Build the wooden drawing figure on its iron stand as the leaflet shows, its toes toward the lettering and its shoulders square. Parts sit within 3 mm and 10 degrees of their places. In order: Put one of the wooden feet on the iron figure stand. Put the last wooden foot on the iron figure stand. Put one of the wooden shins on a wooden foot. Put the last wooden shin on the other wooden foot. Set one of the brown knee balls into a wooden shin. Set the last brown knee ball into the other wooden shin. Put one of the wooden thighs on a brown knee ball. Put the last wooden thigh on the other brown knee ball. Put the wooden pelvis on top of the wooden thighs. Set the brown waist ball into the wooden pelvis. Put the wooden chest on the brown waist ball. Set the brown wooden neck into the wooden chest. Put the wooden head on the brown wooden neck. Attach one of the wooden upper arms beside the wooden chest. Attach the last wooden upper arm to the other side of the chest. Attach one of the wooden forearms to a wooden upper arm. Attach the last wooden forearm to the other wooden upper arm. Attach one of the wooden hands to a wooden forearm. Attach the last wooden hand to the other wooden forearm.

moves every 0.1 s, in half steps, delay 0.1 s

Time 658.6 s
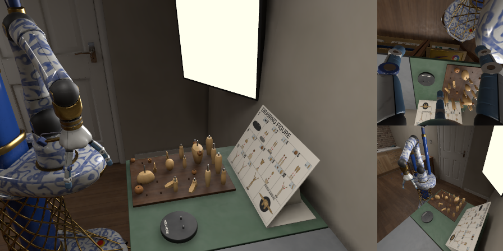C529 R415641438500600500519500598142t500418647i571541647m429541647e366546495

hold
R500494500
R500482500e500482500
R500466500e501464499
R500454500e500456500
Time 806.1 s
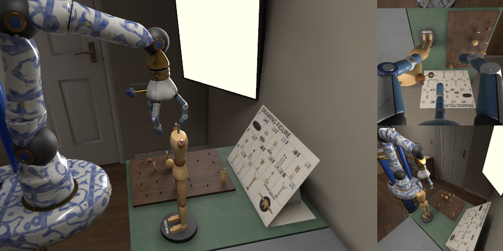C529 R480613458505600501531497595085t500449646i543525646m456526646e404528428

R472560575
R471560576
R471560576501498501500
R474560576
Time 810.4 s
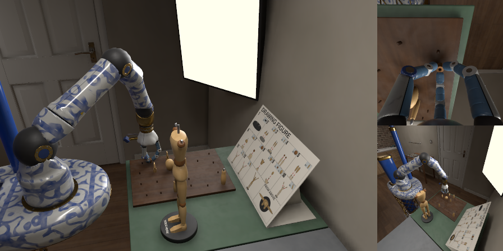C529 R452698530500600501530499595013t500486646i512507645m487507645e442572480

R499506499t500507497i491495495m509495495
R500506500t500511494i485491491m514492491
R500506500t500509495i488493492m512493492
Rt500510495i487493492m513492492
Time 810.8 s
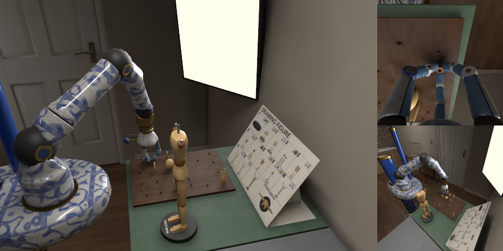C529 R452699530500600501530499595010t500487645i511506645m488507645e442572480

hold
hold
Ri487494493
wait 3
R501480499
R503454494e502470474
R509430478
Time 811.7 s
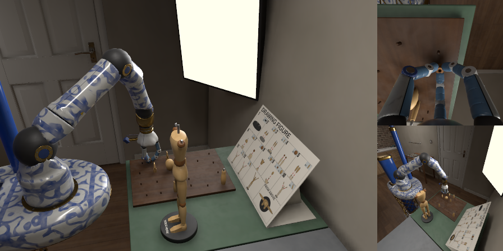C529 R452698530500600501530499595010t500487645i511506645m488507645e442571480

R515414463
R518410451
R520412445
R522414444
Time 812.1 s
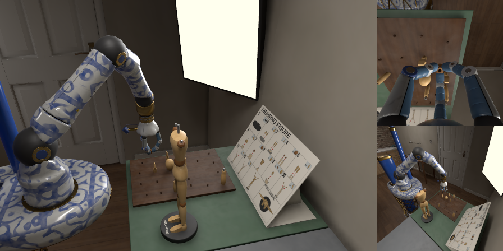C529 R455680523501600501530499595010t500487645i511506645m488507645e441558468

R523414442
R523416440
R524418438
R524416438
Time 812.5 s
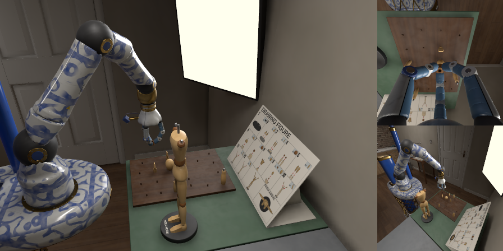C529 R460661510501600501530498595010t500487645i511506645m488507645e436545452

R524416438
R524418441
R526416439
R524416438
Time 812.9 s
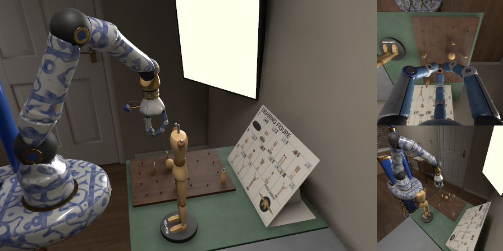C529 R466642496501600501530498595010t500487645i511506645m488507645e426536439

R524416438
R526418439
R524418438
R526418437
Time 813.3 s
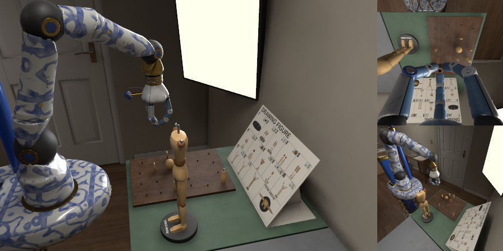C529 R471624483501600501530499596010t500487645i511506645m488507645e414531432

R527420435
R530424432
R531426428
R531430425
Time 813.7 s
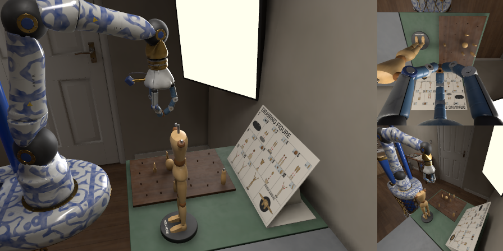C529 R477606468501600501530499596010t500487645i511506645m488507645e406529429

R532436421499500501500
R536446416
R539460413
R533480422
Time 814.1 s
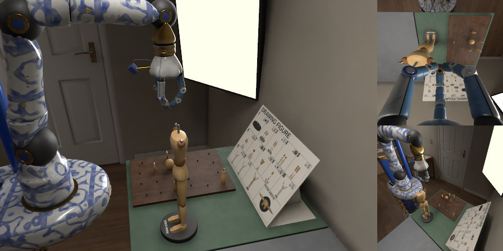C529 R484592451500600501530499595010t500487645i511506645m488507645e406529427

R526500437
R515520463
R506530484
R503522494
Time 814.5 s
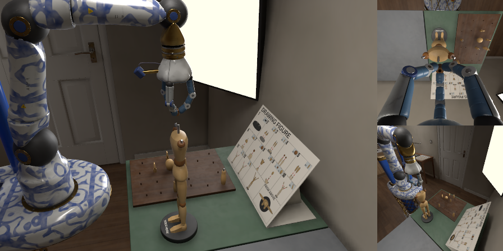C529 R490592437500600501530499596010t500487645i511506645m488507645e410529424

hold
R500500500
hold
hold
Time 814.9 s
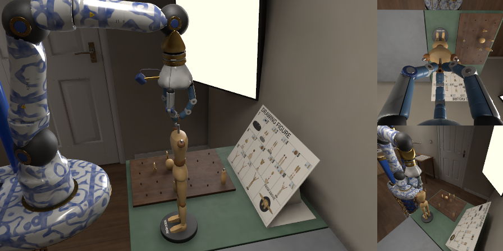C529 R491595436500600500530500595010t500487645i511506645m488507645e410529424

hold
hold
R500502500
R501506501
R501508501
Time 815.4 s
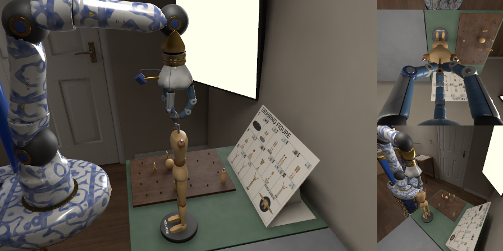C529 R491595436500600500530500595010t500487645i511506645m488507645e410529424

R501510501
R500510500
R500508500
R500506500
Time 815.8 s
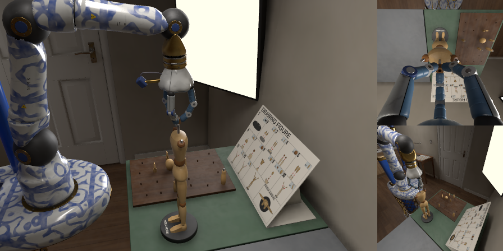C529 R491597436500600500530500595010t500487645i511506645m488507645e410529424

R500506500
R500506500
R500506500
R500506500
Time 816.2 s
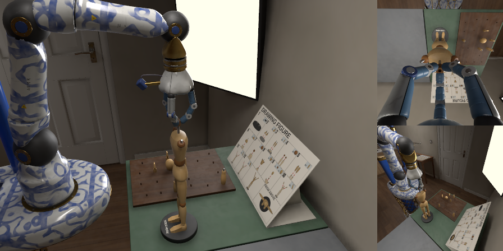C529 R491599437500600500530500595010t500487645i511506645m488507645e410529424

R500508500
R500510500
R500510500
R500510500
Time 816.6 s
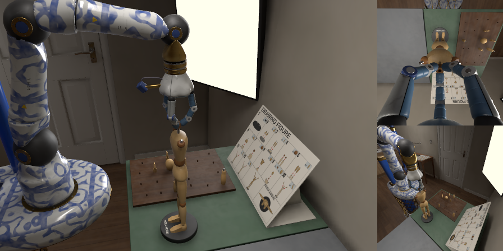C529 R491601437500600500530500595010t500487645i511506645m488507645e411530424

R500510500
R499510499
R499510499
R500510500
